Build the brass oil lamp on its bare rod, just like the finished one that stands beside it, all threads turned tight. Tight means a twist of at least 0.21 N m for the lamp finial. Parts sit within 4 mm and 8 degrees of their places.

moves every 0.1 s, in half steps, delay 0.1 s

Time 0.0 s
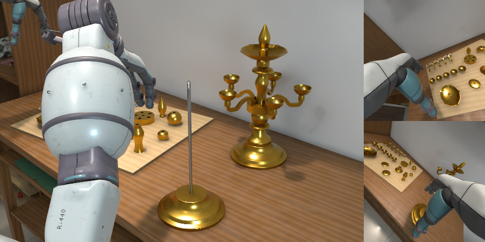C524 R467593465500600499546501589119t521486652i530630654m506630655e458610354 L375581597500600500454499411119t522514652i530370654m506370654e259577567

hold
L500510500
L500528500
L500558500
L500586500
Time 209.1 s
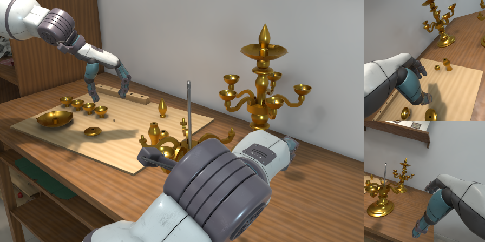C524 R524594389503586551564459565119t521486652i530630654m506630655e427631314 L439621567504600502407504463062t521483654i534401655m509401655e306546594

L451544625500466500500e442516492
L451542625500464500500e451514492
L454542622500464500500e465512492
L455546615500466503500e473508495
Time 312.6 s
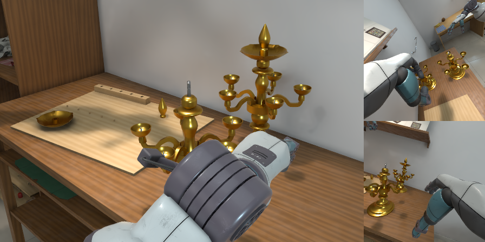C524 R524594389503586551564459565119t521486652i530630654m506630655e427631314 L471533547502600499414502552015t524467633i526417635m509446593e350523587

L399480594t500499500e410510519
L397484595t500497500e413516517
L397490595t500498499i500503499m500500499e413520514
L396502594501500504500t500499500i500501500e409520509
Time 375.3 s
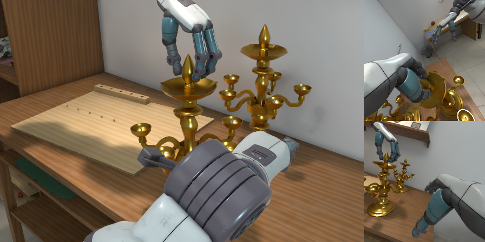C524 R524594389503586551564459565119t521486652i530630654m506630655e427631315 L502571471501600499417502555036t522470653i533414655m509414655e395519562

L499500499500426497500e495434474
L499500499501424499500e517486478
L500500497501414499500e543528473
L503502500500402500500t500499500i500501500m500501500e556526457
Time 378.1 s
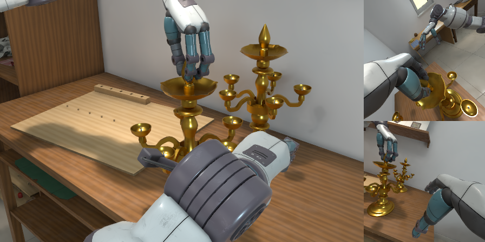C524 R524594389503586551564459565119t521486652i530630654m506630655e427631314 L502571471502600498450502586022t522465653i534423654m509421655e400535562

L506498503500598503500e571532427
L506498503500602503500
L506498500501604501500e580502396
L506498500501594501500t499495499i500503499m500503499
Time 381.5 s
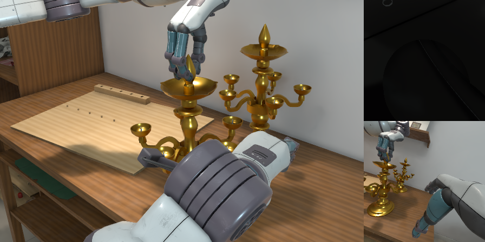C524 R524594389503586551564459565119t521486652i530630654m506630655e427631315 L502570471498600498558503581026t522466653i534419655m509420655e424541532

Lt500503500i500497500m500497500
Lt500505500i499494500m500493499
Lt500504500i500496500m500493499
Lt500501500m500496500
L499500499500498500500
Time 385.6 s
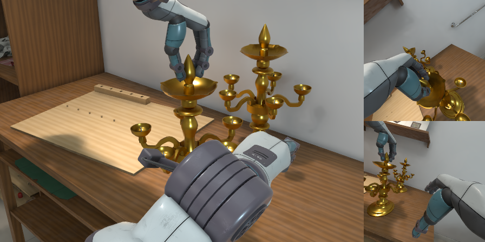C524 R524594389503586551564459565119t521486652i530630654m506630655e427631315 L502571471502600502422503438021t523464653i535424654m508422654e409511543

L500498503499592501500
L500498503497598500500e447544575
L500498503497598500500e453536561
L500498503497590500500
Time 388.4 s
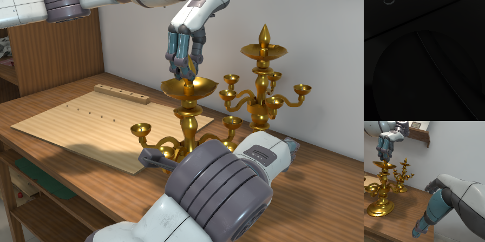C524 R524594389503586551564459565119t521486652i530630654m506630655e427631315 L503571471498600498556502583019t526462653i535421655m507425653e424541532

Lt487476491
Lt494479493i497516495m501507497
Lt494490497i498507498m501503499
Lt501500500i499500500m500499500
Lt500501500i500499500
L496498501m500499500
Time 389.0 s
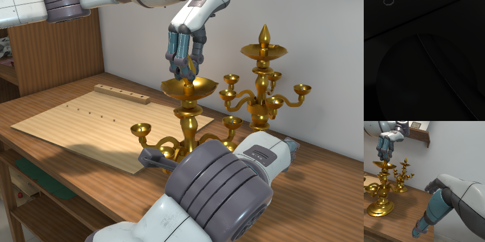C524 R524594389503586551564459565119t521486652i530630654m506630655e427631315 L503571471498600498557503582021t526463653i535420655m508424654e424541532

Lt499500500i500500499m500499500
Lt499501500i500499500m500498500
Lt499505500i500494500m500494500
Lt497509500i499492500m501489500
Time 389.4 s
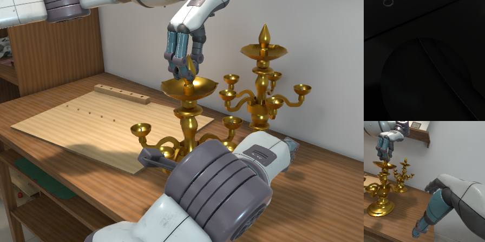C524 R524594389503586551564459565119t521486652i530630654m506630655e427631315 L502570471498600498558503582025t526465654i535419655m507421654e424541532

Lt497507500m502490500
Lt497503499i499497499m501495500
Lt498500500i499500500
Lm500501500
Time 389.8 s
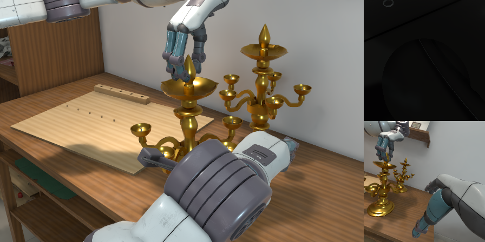C524 R524594389503586551564459565119t521486652i530630654m506630655e427631315 L502570471498600498558503582041t523473653i534411654m509411654e424541532

Lt499500500
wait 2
L500500500500482500500t500497500i500503500m500502500
L500500500500464500500m500501500
L498500504500442500500t500490498i500505499m500504499e462506564
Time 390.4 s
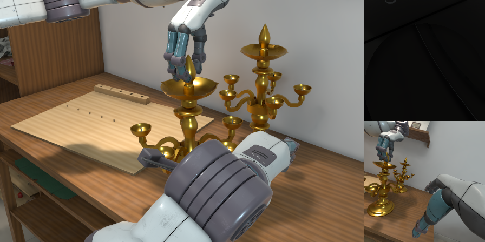C524 R524594389503586551564459565119t521486652i530630654m506630655e427631315 L502571471498600498551502586038t522471653i534413655m509413654e423542533

L497498503499426499500t499500500i500501500m501500500
L497498503499416499500t500501500i500499500m500501500e436500589
L496498501497418500500m500500501
L497496500496432498500i500499500
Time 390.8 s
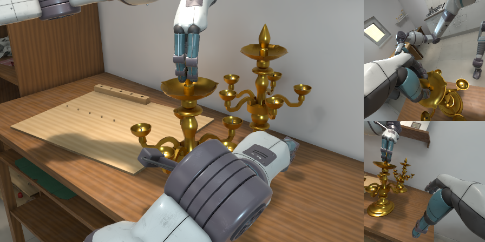C524 R524594389503586551564459565119t521486652i530630654m506630655e427631315 L502571472499600499503501600034t521469653i534415655m509414654e414542547

L499498499497450497500t500499500i500502500e459488547
L501500499499472499500t500496500i500505500m500504500
Li500505500m500505500
Lt500496500i500506500m500505500
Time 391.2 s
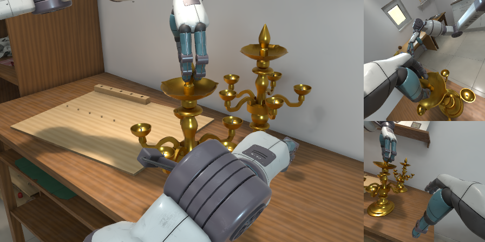C524 R524594389503586551564459565119t521486652i530630654m506630655e427631315 L502570471500600498473502596030t522467653i534417655m509416655e406540556

Lt500497500i500506500m500505500
Lt500502500i500501500m500505500
Lm500506500
Lt500495499i499505499m500502499
Lt501483496i499510497m500507496
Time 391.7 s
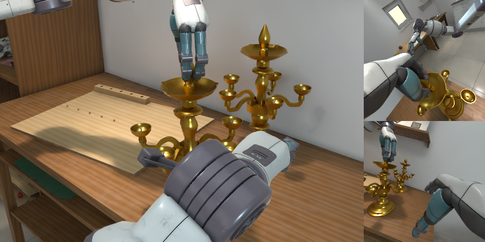C524 R524594389503586551564459565119t521486652i530630654m506630655e427631315 L502570471500600498474502596026t522468653i534420655m509422655e406540556

Lt502474493i498515496m499511495
Lt502476493m499511495
Lt501481495i498511497m499509497
L499500501500502500500t502481494i498512496m500509496
L499500501500510500500t502479494i498513496m500510496
L501500501500520500500t502478493m500511495
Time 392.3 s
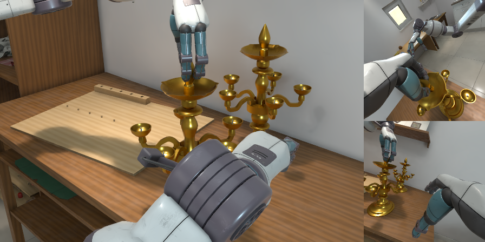C524 R524594389503586551564459565119t521486652i530630654m506630655e427631315 L502570471500600498474502596022t521464653i534421655m508422654e406540556

L500500500500532500500t502476492i498515495m500512495
L500500500500542500500
L500500500500550500500e533504457
L500500500500554500500t498476492
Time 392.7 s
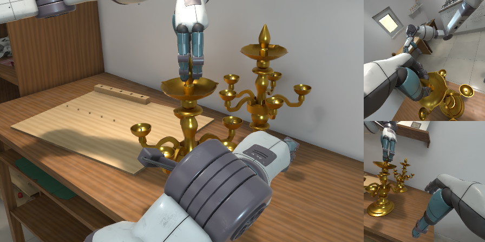C524 R524594389503586551564459565119t521486652i530630654m506630655e427631314 L502571472500600497493503600021t525463653i534421655m509423654e410543552

L497500500501554501500
L496500501501554501500t493477492i497517494m500508496
L496498501503554500500
L496498501503552500500t489477492i497518494m500506497e535488444
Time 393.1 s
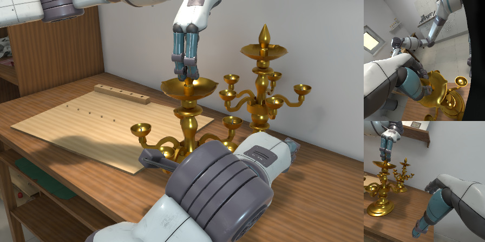C524 R524594389503586551565459565119t521486652i530630654m506630655e427631315 L503571471499600497528503596019t530463652i534420655m508426653e418543542

L493498501503542500500
L494498503501532501500t486478493m501504498
L494498503500520500500
L493498504t485478492
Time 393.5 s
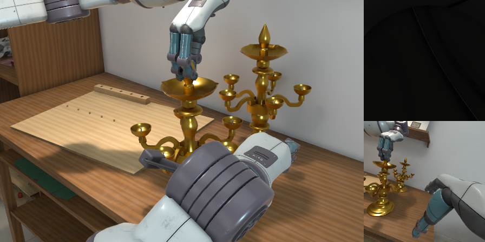C524 R524594389503586551564459565119t521486652i530630654m506630655e427631314 L503571471498600497553503585018t532462652i534419655m507428652e423542533

hold
Lt483478492m501503499
hold
hold
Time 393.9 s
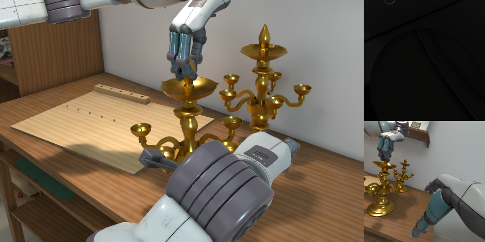C524 R524594389503586551564459565119t521486652i530630654m506630655e427631315 L503571471498600497555503583018t531462652i534419655m508428653e424542532

Lt494489497i499510497m501501499
Lt501500500i500501500m500500499
Lt501500500i500499500m500499500
Lt500501500
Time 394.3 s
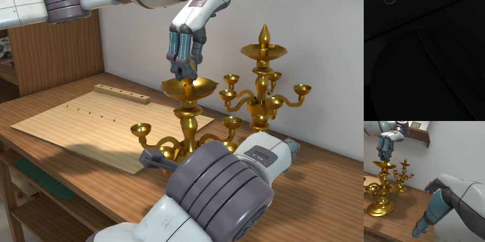C524 R524594389503586551564459565119t521486652i530630654m506630655e427631315 L503571471499600497556503583020t532463653i534418655m507428652e424542532

Li500499500m500498501
Lt499501500m501497500
Lt498505500i500496500m501492501
Lt493510500i499493499m502485501
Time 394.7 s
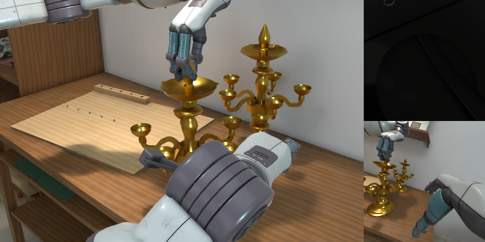C524 R524594389503586551564459565119t521486652i530630654m506630655e427631315 L503571471498600497557503582023t532465653i534417655m507425653e424542532

L497498503t491509500i499495499m502484500
Lt492504500m502487500
Lm501497501
Li500501500m500503501
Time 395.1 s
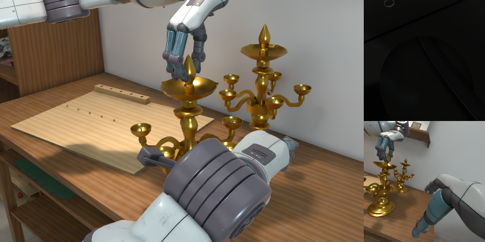C524 R524594389503586551564459565119t521486652i530630654m506630655e427631315 L502570472498600497557503582043t523473653i533411655m509408654e423542532

hold
Lt499500500
hold
hold
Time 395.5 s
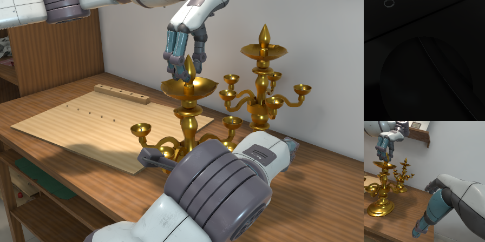C524 R524594389503586551564459565119t521486652i530630654m506630655e427631315 L502570471498600497557503582040t522473653i533412655m509412654e424542532

hold
L489498508t500504500i500495500m500496500
L474494516t500508500i500492500m500492500
L453490526e468498553
L436486523
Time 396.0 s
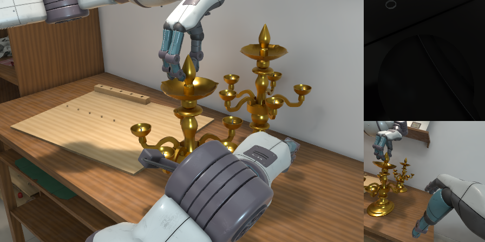C524 R524594389503586551564459565119t521486652i530630654m506630655e427631315 L499570473499600498557503582051t521477653i533406655m509406654e422542535

L419484503
L409488474e462508556
L405488455e466504546
L406488448e471502536
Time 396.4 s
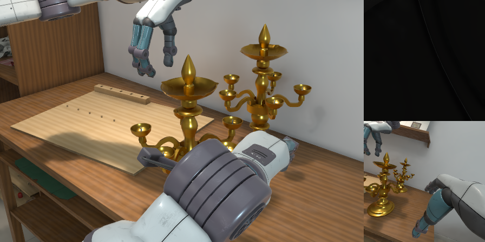C524 R524594389503586551564459565119t521486652i530630654m506630655e427631315 L483567472499600498557502582056t521480653i533404655m509404654e414543547

L409486449e475504529
L413488453e481502524
L433494465
L457494475
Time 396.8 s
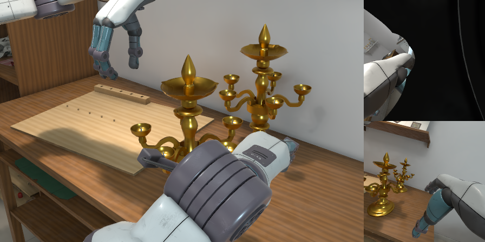C524 R524594389503586551564459565119t521486652i530630654m506630655e426631315 L465565462499600498557502582056t521480653i533404655m509404654e408543554

L480496488
hold
L500502500
hold
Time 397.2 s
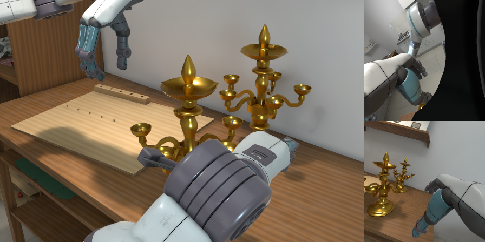C524 R524594389503586551564459565119t521486652i530630654m506630655e427631315 L461564460499600498557502582056t521480653i533404655m509404654e407543555

hold
hold
hold
hold
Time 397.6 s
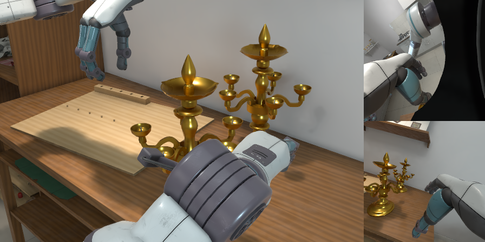C524 R524594389503586551564459565119t521486652i530630654m506630655e427631315 L461564460498600498557503582056t521480653i533404655m509404654e407544555

hold
hold
hold
hold
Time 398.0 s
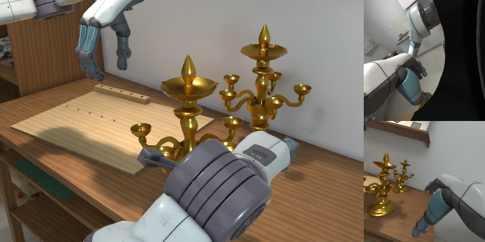C524 R524594389503586551564459565119t521486652i530630654m506630655e427631315 L461564460498600498557503582056t521480653i533404655m509404654e407544555

done
